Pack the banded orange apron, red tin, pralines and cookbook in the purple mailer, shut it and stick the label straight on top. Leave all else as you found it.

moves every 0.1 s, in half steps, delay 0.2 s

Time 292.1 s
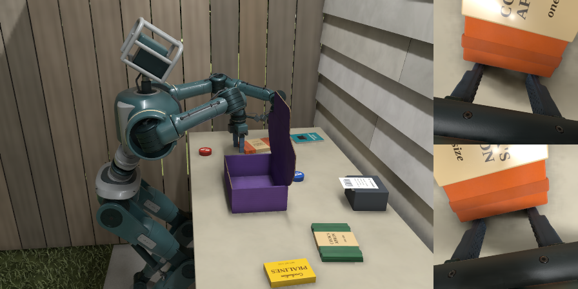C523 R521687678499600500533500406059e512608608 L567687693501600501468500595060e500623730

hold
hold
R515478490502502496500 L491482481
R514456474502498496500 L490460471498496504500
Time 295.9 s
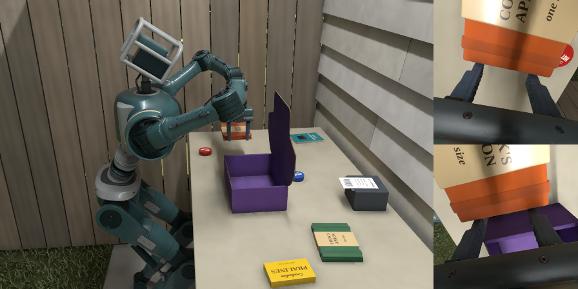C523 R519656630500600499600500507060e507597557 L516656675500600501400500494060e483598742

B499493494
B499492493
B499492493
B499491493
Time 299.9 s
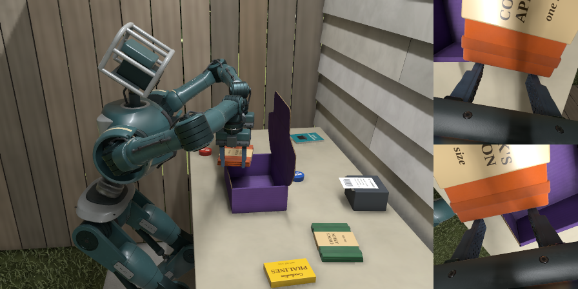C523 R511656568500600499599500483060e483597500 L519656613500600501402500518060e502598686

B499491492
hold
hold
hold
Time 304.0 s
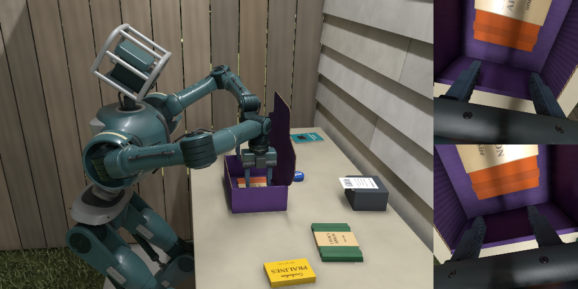C523 R532666557500600500600500509060e486607498 L527663607500600499400500493072e503603679

R496480498 L455522601487536506500
L457522602487536506500
L455522601487536506500
L455522603487536506500
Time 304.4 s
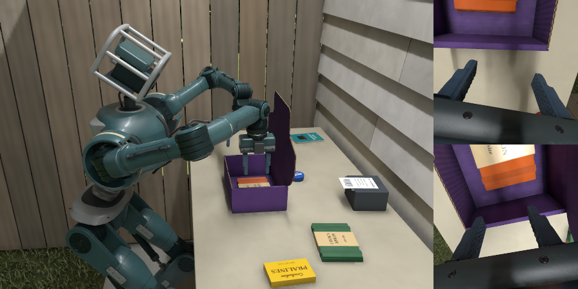C523 R530656557500600500600500509060e484602498 L520660622496600492401497512078e490609698

L455520603487536506500
L455520603487536506500
L455520603487536506500
L458518604487536506500
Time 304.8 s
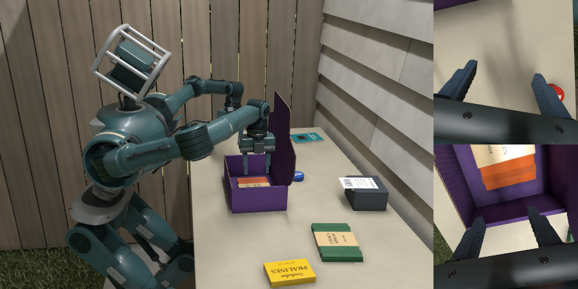C523 R530655557500600500600500509060e484602498 L509664646488598483409496541078e470624714

L458518604488536508500e421550511
L458516598490534506500
L468512576491526505500
L478508554494518502500e466506501
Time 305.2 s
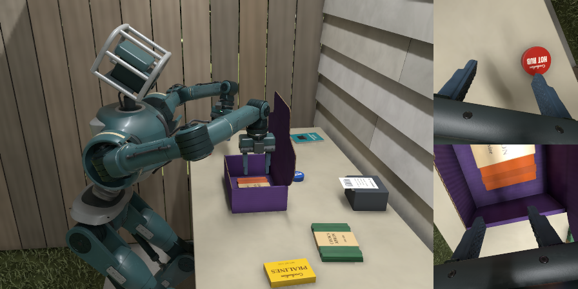C523 R530655557500600500600500508060e484602498 L500668668478595477423498564078e449636719

L491504529
hold
L501500502501500502500
L502500499
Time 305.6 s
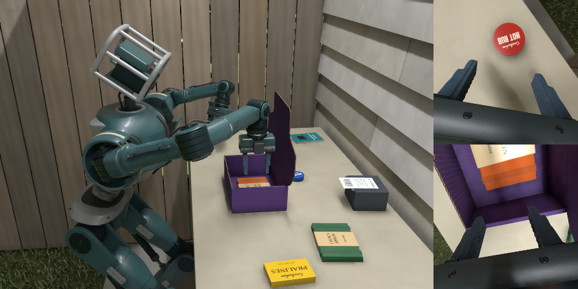C523 R530656557500600500600500508060e484602498 L494670680473593475433501574078e441640719

L499502496
L485510483e487496501
L471518470e474488501
L461524459500502500500e473488500
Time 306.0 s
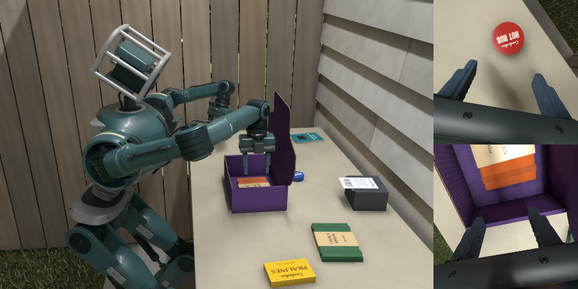C523 R530655557500600500600500508060e484602498 L494670680473593475433500574078e441639719

L461528459
L469530468
L480532480
L491534489
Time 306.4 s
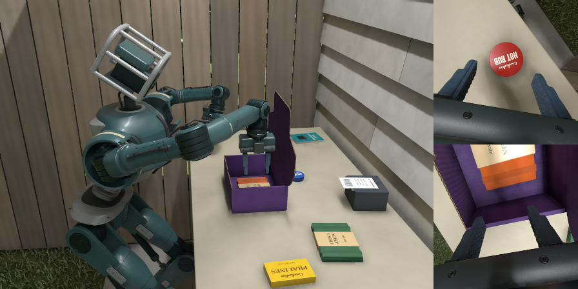C523 R530655557500600500600500509060e485602498 L487675672472593476433500575078e436638719

L496536495
L499534498
L500530500
L501518502
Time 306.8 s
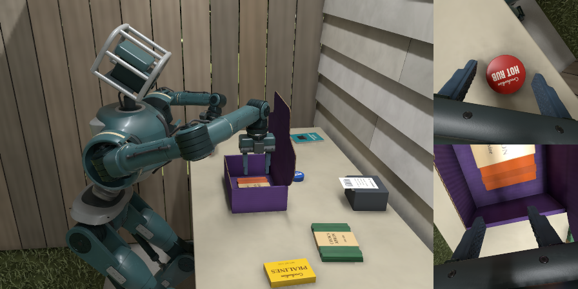C523 R530656557500600500600500508060e485602498 L484682669472593475433500575078e434638719

hold
L500500500
hold
L500500500500500500474
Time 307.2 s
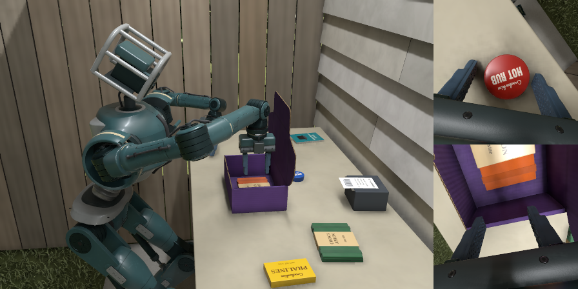C523 R530655557500600500600500508060e484602498 L484687669472593475433500574078e433637719

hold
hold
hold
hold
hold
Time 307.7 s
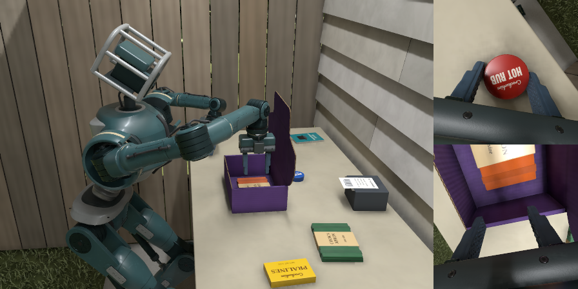C523 R530655557500600500600500508060e484602498 L484687669472593475433500574059e433637719

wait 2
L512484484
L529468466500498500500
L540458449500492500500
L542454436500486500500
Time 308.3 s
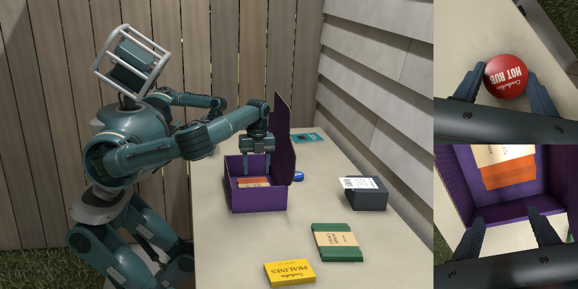C523 R530655557500600500600500508060e484602498 L486684667472593475433500574056e435637719

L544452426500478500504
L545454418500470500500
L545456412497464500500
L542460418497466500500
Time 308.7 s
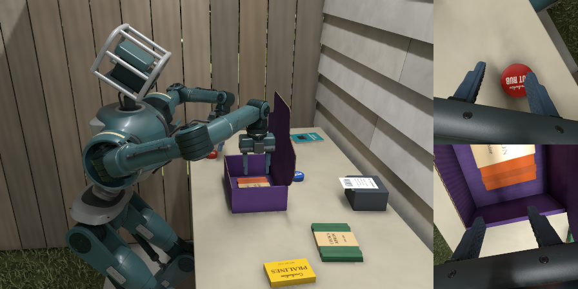C523 R530655557500600500600500508060e485602498 L495675653475593473424499565052e451633719

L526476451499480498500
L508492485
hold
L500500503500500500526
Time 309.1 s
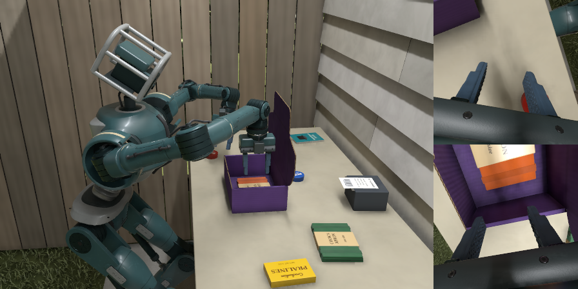C523 R530656557500600500600500508060e484602498 L502668639481593469414499550052e466628715

L500502521502506499500
L500504548502516499500
L500504575503524497500
L500506591505530496500
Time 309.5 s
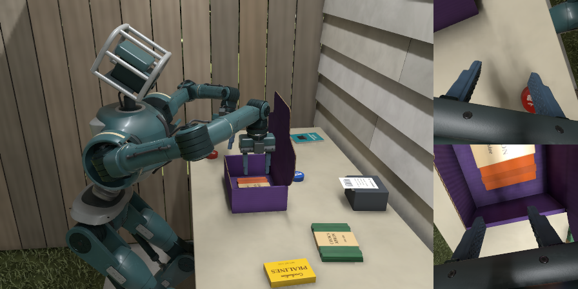C523 R530655557500600500600500508060e484602498 L502668643481593470415500553071e465628716

L501506598505532496500
L500506596506530498500
L500504575504524499500
L500504551503516497500
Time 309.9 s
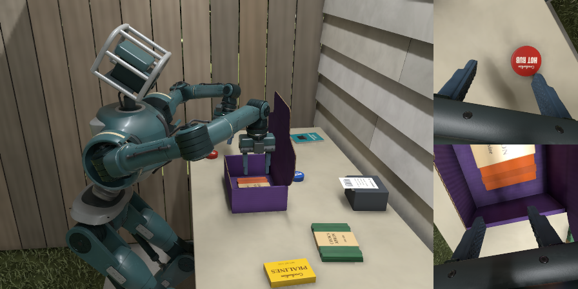C523 R530655557500600500600500508060e484602498 L502669662477594476428501570078e455631718

L500502527502508499500
hold
hold
hold
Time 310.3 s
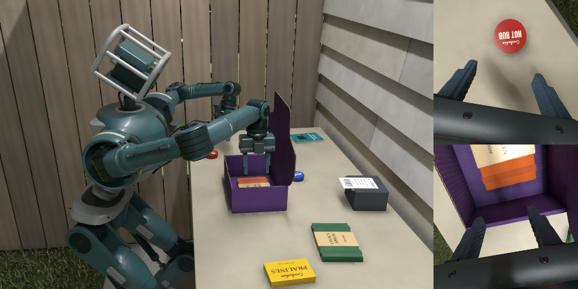C523 R530655557500600500600500508060e484602498 L502670671476595480436500577078e451632719

hold
L484510485
L467520468502500499500
L457528460
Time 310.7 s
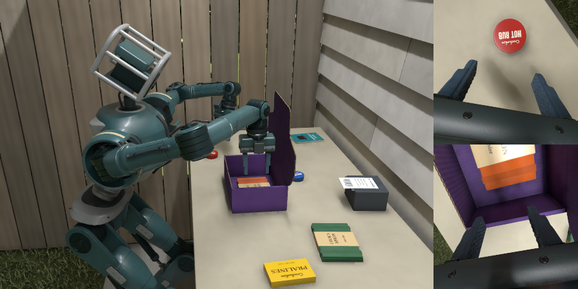C523 R530655557500600500600500508060e484602498 L502670671476595480436500577078e451632719

L457530460
L466532471e484508500
L478532482e489508499
L489534491500500500500e496506498
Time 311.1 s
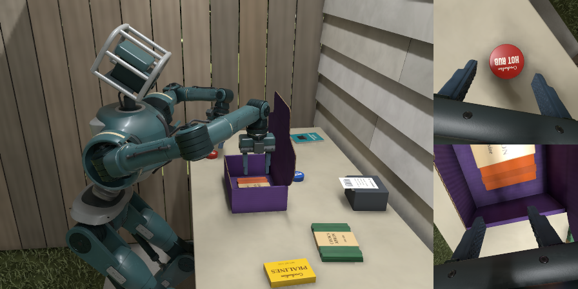C523 R530655557500600500600500508060e484602498 L493676663477595481436500577078e447633719

L496534495
L499536498
L500532500
L500518500
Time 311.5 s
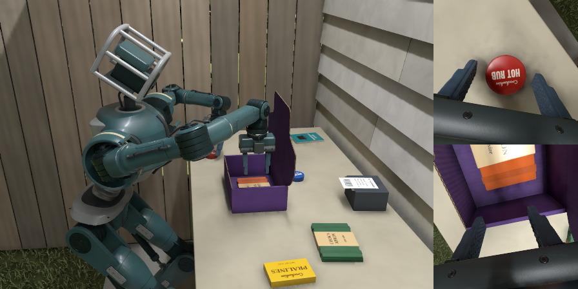C523 R530655557500600500600500509060e484602498 L491683661477595481436500577078e445634719

L500506500
hold
hold
L500500500500500500470
hold
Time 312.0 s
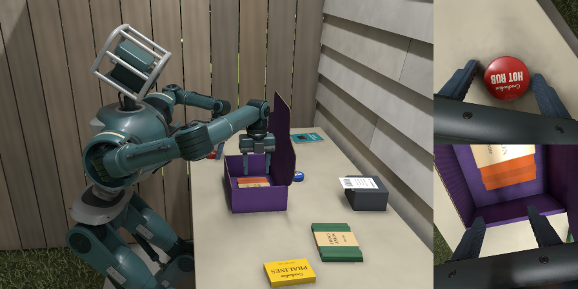C523 R530655557500600500600500508060e484602498 L491687661477595481436500577078e445634719

hold
hold
hold
hold
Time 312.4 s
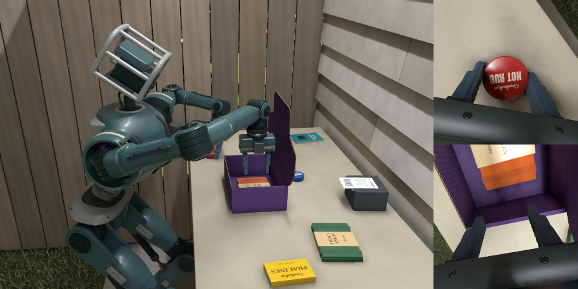C523 R530655557500600500600500508060e484602498 L491687661477595481436500577057e445634719

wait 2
L515482484
L531464465
L539452447500492500500
L541448435500484500500
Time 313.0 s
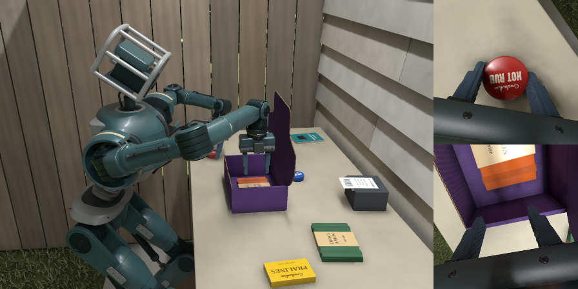C523 R530655557500600500600500508060e484602498 L493684659477595481436500577056e447633719

L542444423500476500500
L542444418499468498500
L539444415497466500500
L541444413497464500500e575462464
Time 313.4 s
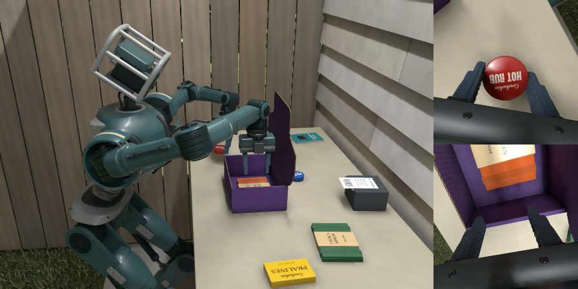C523 R530655557500600500600500508060e484602498 L502673644479595478426499567056e464629716

L542446412500464500500
L544450411500464500500
L547458411497464500500
L550468411497462500500
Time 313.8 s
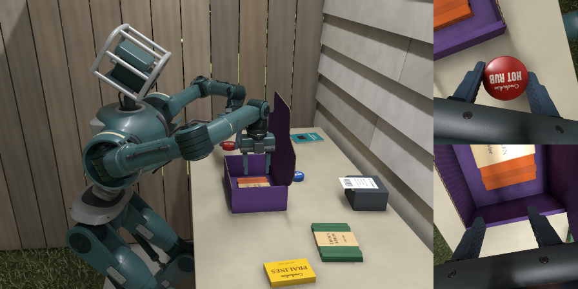C523 R530655557500600500600500508060e485602498 L510662626486596474411499546056e481622708

L552480411499464498500
L552492414500466500500e555470433
L542500433500474500500e539476447
L530502458499484498500
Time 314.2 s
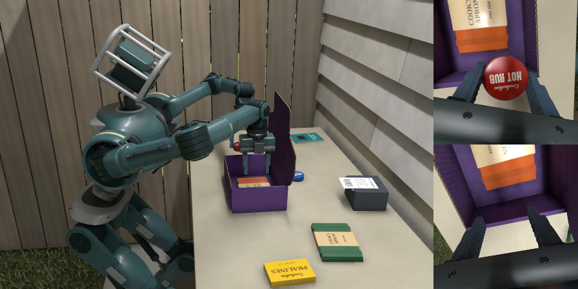C523 R530655557500600500600500508060e485602498 L521656607493595471402500521056e496615695

L515502481499492498500
hold
hold
hold
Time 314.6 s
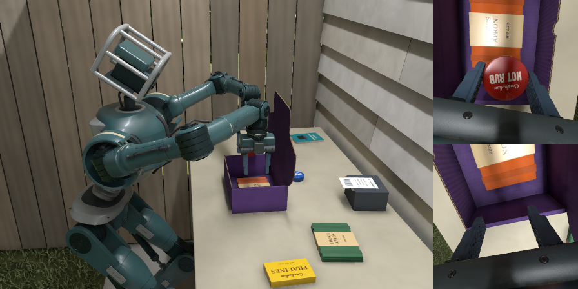C523 R530655557500600500600500509060e485602498 L526656599497595470401500510056e502611686

hold
L498528501
L497558500
L498578501
L498580501
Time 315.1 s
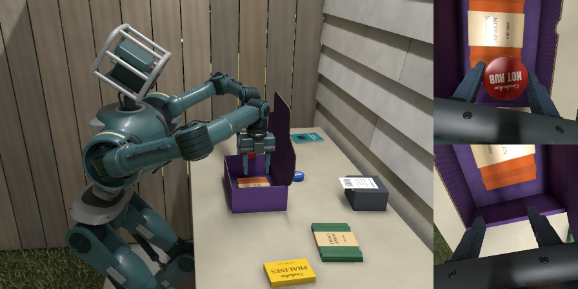C523 R530655557500600500600500508060e484602498 L526660599497595470401500511056e502612686

L500568500e503520503
L500552500
L500538500
L500534500
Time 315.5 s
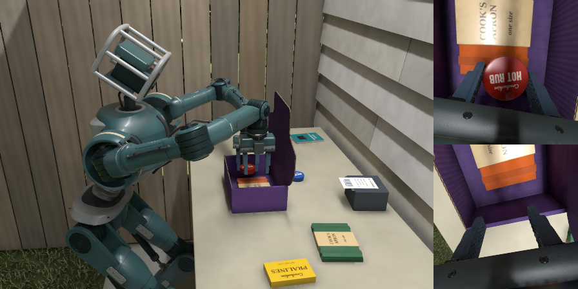C523 R530656557500600500600500508060e484602498 L526676599496595470401500511056e503619687

L501520502
hold
hold
hold
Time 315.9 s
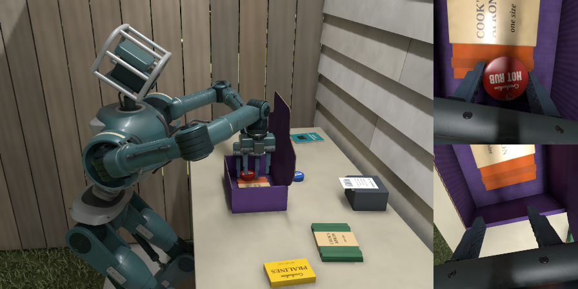C523 R530655557500600500600500508060e484602498 L526681599496595470401500511056e504621687

R500496473500512500532 L500500500500500500512
R501490443500526500500 L500494500
R499488423500534500500 L499470498
R498488416500538500500 L500438500
R500486415500540500500 L500412500
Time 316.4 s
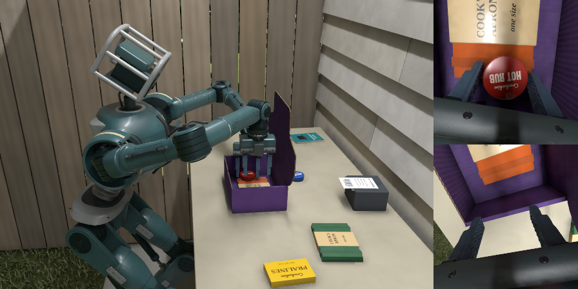C523 R530655553500600500600500503064e482602494 L526681599496595470401500511062e504621687

R500486415500538500500 L498402504500496500500e490458501
R501488416500538500500 L490416528499486498500
R503490415500538500500 L485442556499476498500
R507492420500538500500 L487474576497468497500
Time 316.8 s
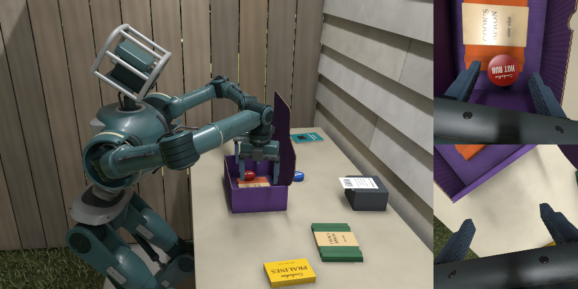C523 R530652536500600500597500475092e475602483 L526667599497595470401500510068e502615687

R512496420500540500500 L495492582497464497500
R515500420500540500500e480504480 L509504583497462497500
R519504422499538498500e484502485 L523508578497462497500
R525510425499538498500e492504491 L535512576497462497500
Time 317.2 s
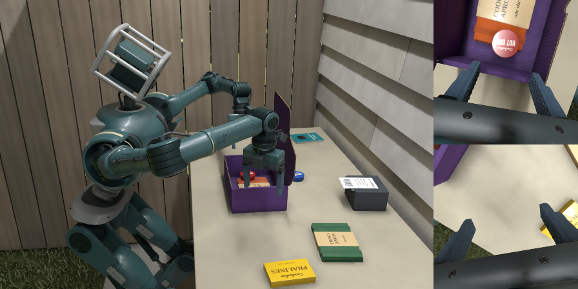C523 R532650516500600500584501445092e469603476 L524656614506595468401502488068e491615700

R527514428500538500500 L542512575497462497500
R534520430500538500500 L550512575497462497500
R538524432500538500500 L552512574497462497500
R542528433499538498500 L555514574497462497500
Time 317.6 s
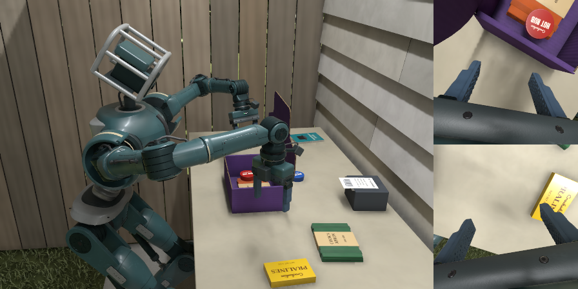C523 R536652499500600500565501424092e467604474 L530658630517594469408504460068e479621709

R545530436499538498500 L556514573497464497500
R548530436499538498500 L558514572497462497500
R546530438499538498500 L558514572497462497500
R539526447499532498500 L558514574497462497500
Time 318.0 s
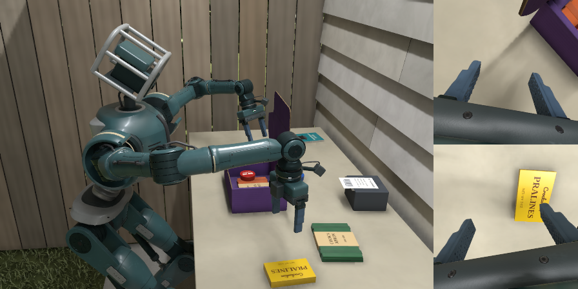C523 R545658485500600500540500408092e471608476 L542661646527592473423504436068e474624712

R529520461499524498500 L558514574499462496500e497498500
R517510480 L558514574499462496500e500496500
R506504495500504500500 L556512573497462497500e506500498
R502500499 L556514576497462497500e507500496
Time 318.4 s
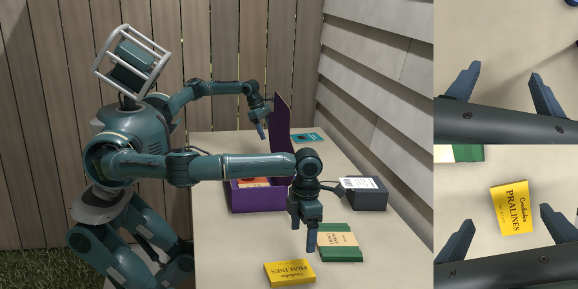C523 R553664474500600500517500401092e479613483 L555664662536591481444504417068e472626713

L555514574497462497500
L556512573498462494500
L556514573499462496500
L556514576499462496500
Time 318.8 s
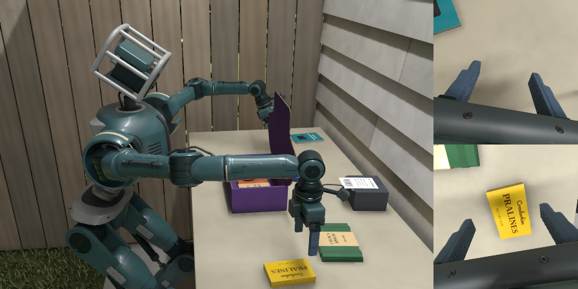C523 R554665473499600500515500401092e480614484 L565667676541590488466504406068e474625712

L555514574497462497500
L555514574497462497500
L553512573498464494500e535492477
L543510558499470496500
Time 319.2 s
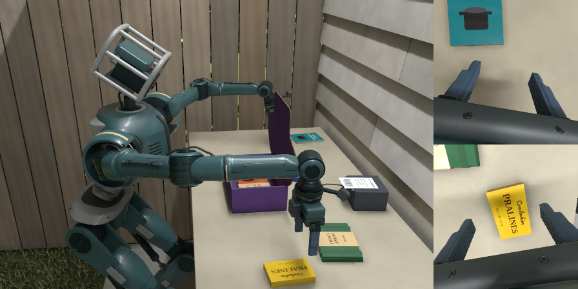C523 R554665473500600500515500401092e480614484 L579670694546589500497502400068e480625709

L531506542499478498500
L516506521499488498500
L505502509
hold
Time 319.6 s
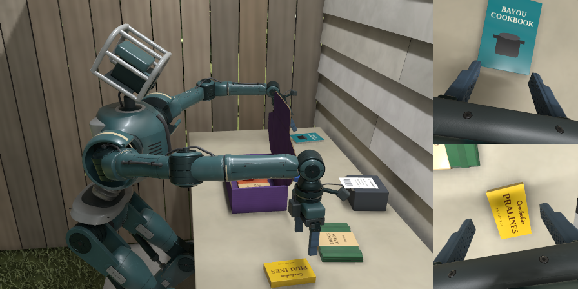C523 R554665473500600500516500401092e480614484 L588673706546588509519500402068e487624704

hold
L523504501501502502540
L545506503501502502540
L558510502500502500540
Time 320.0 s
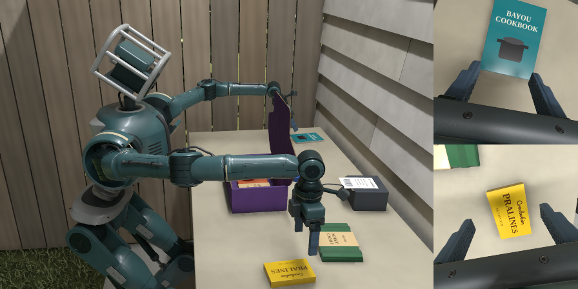C523 R554665473500600500515500401092e480614484 L589673707547588510521500402068e487624704

R500500500 L556512506502502499532
L551518506
L541526504
L525534502
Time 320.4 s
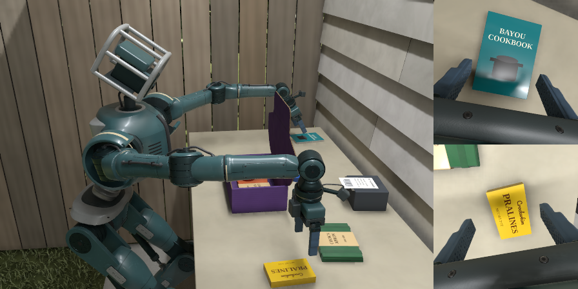C523 R554664473500600500516500401092e480614484 L599675708547588510520500402096e499626693

L511538504
L505538503
L503534503
L500520500
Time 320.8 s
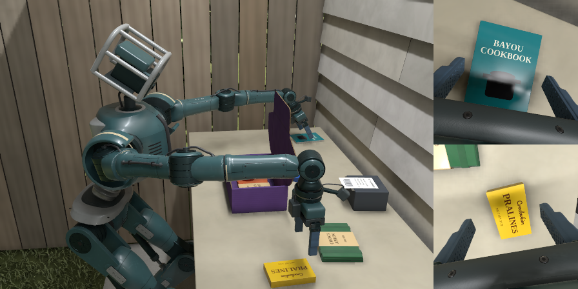C523 R554664473500600500516500401092e480614484 L605681709547588510519501402110e507631682

hold
L498500501
hold
L500500500500500500479
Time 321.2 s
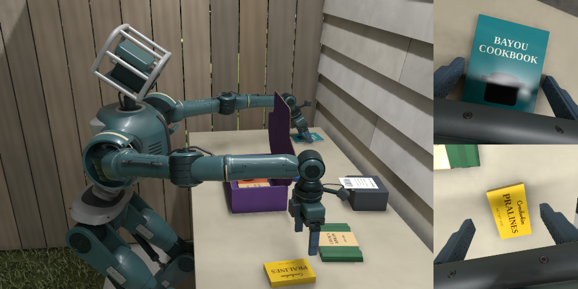C523 R554664473500600500516500401092e480614484 L606686709547588510519501402110e508633681

L500500500
hold
hold
hold
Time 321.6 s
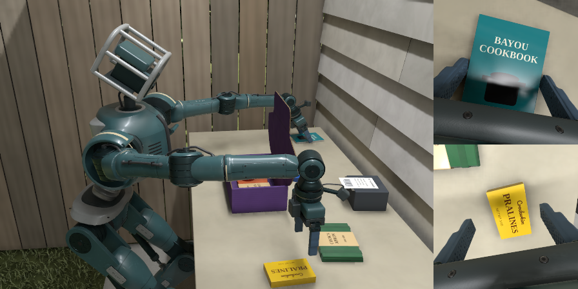C523 R554664473500600500516500401092e480614484 L606686709547588510519501402100e508633682

hold
L492478488500502500500
L482458473
L465452464500506500500e445460570
L451462453500514500500e437466571
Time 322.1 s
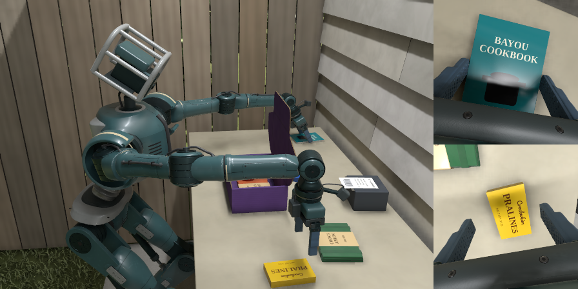C523 R554665473499600500516500401092e480614484 L605685708547588510519501402099e506632684

L437470444498520501500e432476568
L428472436498526501500e431484561
L422474430499530498500
L417476427500532500500
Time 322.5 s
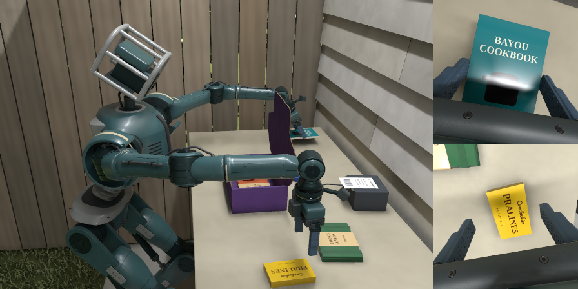C523 R554665473499600500515500401092e480614484 L595676698548588506510501401099e494625699

L415474425498532501500
L415474425498534501500
L417476427500534500500
L417476427500532500500
